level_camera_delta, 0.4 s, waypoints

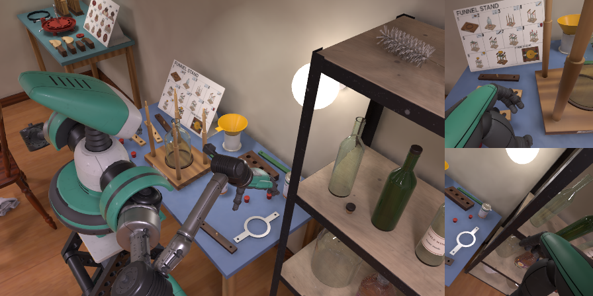R 89 823 726, 0 100 0, 79 0 61, 96, tips 15 -12 123, 21 106 124, 4 106 125, -13 107 122, -28 104 102. L -421 1187 1446, 34 90 -27, -51 -6 -86, 46, tips 14 -16 125, 24 -77 126, 6 -77 125, -10 -40 66, -22 -39 59. Base. Camera 2045, 0 66 75, 100 -1 0

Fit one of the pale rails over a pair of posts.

R500500500t500500500i500500500r500500500 L458563627539528535501t500500500l500500501 B500500500
